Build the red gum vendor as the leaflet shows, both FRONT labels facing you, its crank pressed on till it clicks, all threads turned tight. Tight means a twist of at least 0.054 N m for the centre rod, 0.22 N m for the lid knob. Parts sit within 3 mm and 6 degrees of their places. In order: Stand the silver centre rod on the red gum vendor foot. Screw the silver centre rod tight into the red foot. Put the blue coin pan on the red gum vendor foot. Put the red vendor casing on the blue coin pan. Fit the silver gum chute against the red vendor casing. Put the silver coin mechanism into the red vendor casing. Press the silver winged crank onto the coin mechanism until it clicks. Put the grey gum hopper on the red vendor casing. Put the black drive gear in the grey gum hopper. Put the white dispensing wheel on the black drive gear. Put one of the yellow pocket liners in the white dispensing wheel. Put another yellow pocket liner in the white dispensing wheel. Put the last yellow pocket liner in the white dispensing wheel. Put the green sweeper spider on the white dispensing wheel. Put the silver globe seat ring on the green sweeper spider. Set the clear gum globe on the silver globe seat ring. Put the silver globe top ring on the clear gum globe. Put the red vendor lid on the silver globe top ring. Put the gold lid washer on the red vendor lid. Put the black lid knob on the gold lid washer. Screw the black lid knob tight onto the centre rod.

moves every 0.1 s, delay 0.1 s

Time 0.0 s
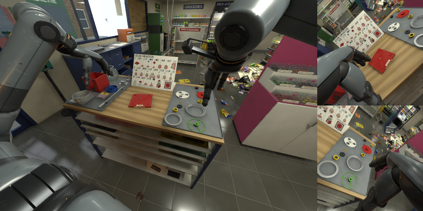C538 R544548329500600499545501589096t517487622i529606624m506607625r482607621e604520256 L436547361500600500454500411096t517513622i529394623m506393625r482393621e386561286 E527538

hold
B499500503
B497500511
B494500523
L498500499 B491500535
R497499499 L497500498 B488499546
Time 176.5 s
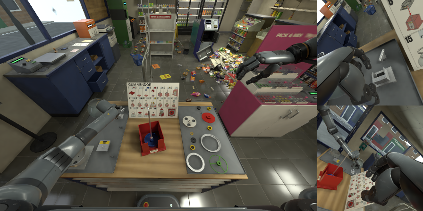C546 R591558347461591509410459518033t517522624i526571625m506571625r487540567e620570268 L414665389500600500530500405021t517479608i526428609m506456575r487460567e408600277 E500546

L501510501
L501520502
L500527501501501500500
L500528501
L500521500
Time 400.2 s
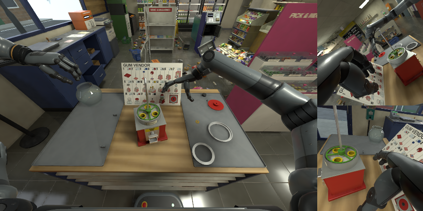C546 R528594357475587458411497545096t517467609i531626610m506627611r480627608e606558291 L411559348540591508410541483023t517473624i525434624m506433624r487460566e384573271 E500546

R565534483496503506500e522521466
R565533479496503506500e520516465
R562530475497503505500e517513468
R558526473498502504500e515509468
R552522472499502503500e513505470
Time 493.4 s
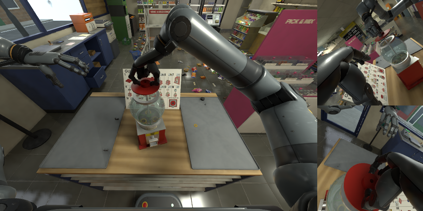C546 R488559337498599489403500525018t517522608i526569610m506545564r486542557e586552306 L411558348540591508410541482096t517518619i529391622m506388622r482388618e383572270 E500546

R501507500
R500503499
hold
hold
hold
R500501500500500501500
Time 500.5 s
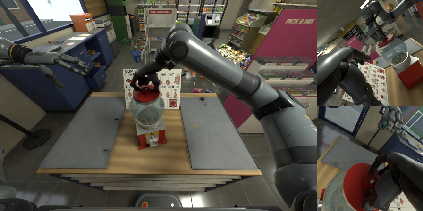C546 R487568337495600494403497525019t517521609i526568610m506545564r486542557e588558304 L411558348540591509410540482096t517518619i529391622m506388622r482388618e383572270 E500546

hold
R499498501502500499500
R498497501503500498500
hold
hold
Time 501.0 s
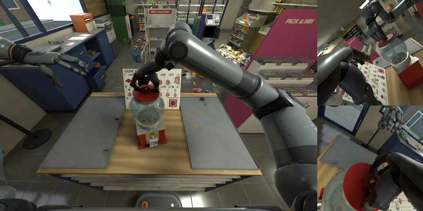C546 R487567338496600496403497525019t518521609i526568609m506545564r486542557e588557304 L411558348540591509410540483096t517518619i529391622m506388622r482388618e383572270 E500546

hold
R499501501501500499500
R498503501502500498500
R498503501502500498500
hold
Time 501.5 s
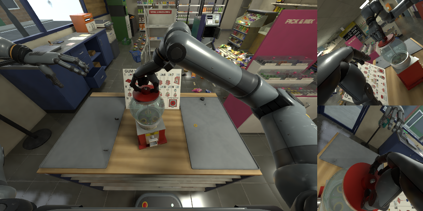C546 R487568338498600498403499525019t518521609i526568609m506545564r486542557e588557305 L411558348540591509410540483096t517518619i529391622m506388622r482388618e383572270 E500546

hold
R499501502
R499501503
R498501502
hold
R497501501
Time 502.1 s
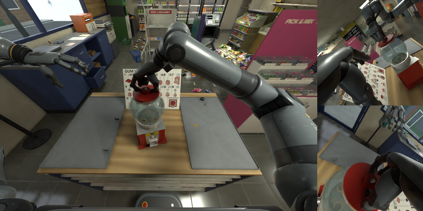C546 R487568338499600499403499525019t518521608i526568609m506545564r486542557e587557305 L411558348540591509410540483096t517518619i529391622m506388622r482388618e383572270 E500546

hold
R499501500
hold
R499500501
R500500502
Rt499510497i499491496
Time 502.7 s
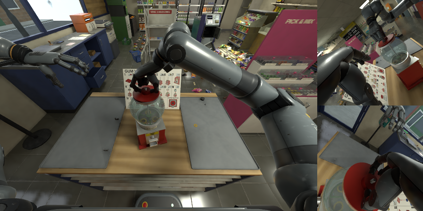C546 R487568338499600499403499525019t518521608i526568609m506545564r486542557e588557305 L411558348540591509410540483096t517518619i529391622m506388622r482388618e383572270 E500546

R498500502
hold
hold
hold
R498497502
R499493502
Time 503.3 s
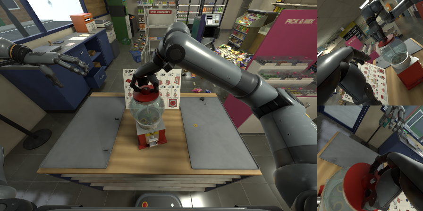C546 R487568338499600499403499525019t517521608i526568609m506545564r486542557e587557305 L411558348540591509410540483096t517518619i529390622m506388622r482388618e383572270 E500546

hold
R498496502
hold
hold
R498499502501500500500
R498500502
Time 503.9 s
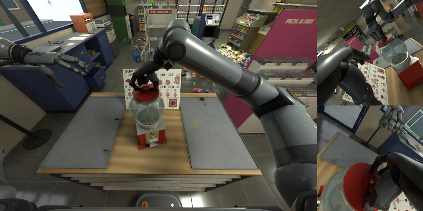C546 R487567338499600499403499524019t516521609i526568609m506545564r486542557e587556305 L411558348540591509410540483096t517518619i529390622m506388622r482388618e383572270 E500546

R498501502501500500500
hold
hold
R498502502
R498504502501500500500
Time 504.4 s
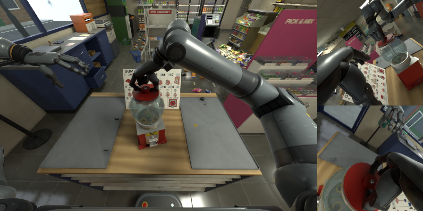C546 R487567338499600500403499524019t516521609i526568609m506545564r486542557e587556305 L411558348539591509410540483096t517518619i529390622m506388622r482388618e383572270 E500546

R498505502
R498505502501500500500
hold
hold
R498505504
Rt502510497
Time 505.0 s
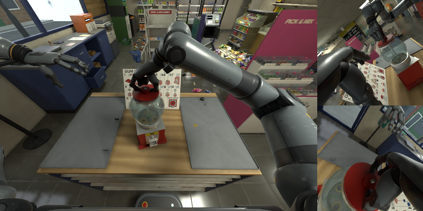C545 R487567338498600502403498524018t516522608i526568609m506545564r486542557e588557305 L411558348539591509410540483096t517518619i529390622m506388622r482388618e383572271 E500546

hold
R497505503
R497505502
R497505501
hold
R498505501
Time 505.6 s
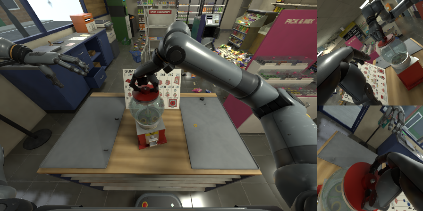C546 R487567338498600502403498524019t517521608i526568608m506545564r486542557e587557305 L411558348539591509410540483096t517518619i530390622m506388622r482388618e383572270 E500546

R499505502
hold
hold
R498505502
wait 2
R498501502
R498497502
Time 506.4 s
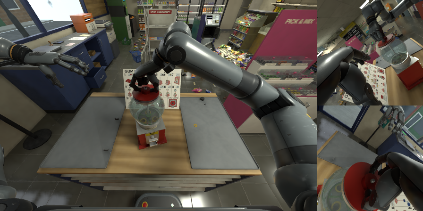C546 R487567338498600502403498524019t517522608i526568608m506545564r486542557e588557305 L411558348539591509410540483096t517518619i530389622m506388622r482388618e383572271 E500546

Li500498499
hold
hold
R497498502501500500500
R497499502502500500500
hold
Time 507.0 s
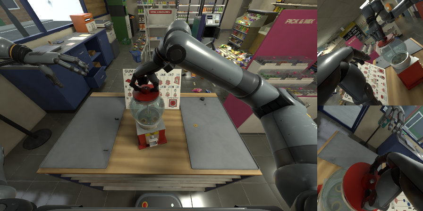C546 R487567338499600502403498524019t518521608i526568609m506545564r486542557e588556305 L411558348540591509410540483096t517518619i530390622m506388622r482388618e383572270 E500546

hold
hold
R498502502501501500500
R497504502502501500500
hold
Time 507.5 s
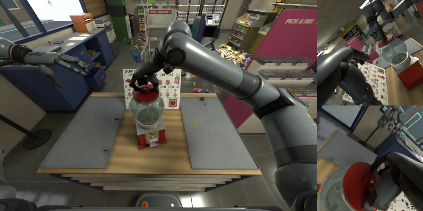C546 R487567338499600505403497525019t518521608i526568609m506545564r486542557e588556305 L411558348539591509410540483096t517518619i530390622m506388622r482388618e383572270 E500546

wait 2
R497504503
R497504504
hold
R496504503
R496504502
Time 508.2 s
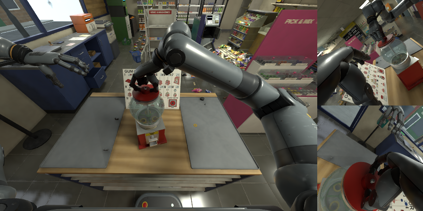C545 R487567339499600506403497525019t518521608i526568609m506545564r486542557e588557305 L411558348539591509410540483096t517518619i530389622m506388622r482388618e382572271 E500546

R496504501t499511496i499492497
R497504501
R498504501
R498504502
R499503503 Li500499499
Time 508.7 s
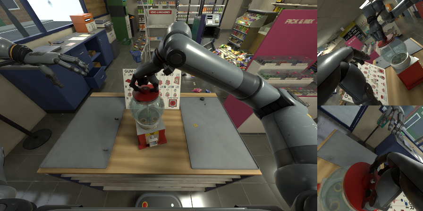C546 R487567338499600506403497525018t516522608i526568609m506545564r486542557e588557305 L411558348539591509410540483096t517518619i530389621m506388622r482388618e383572271 E500546

R498503503
R497503503
Li500496498
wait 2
Lt505497502i501494497m500499500
Lt532477504i501489494m500493499r500497499
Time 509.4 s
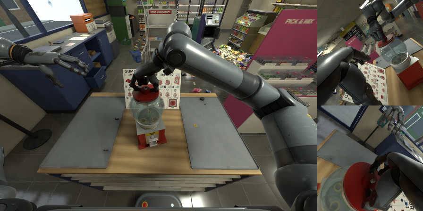C545 R487567338499600506403497525018t516522608i526568609m506545564r486542557e588557305 L411558348539591509410540483096t517518619i529391622m506388622r482388618e383572271 E500546

Lt557446494i503475483m500479494r499488495
Lt556418473i503471479m500469488r498479489
Lt521406456i503474477m500472486r498479487
Lt486426460i502486487m500481487r498481485
Lm500489490
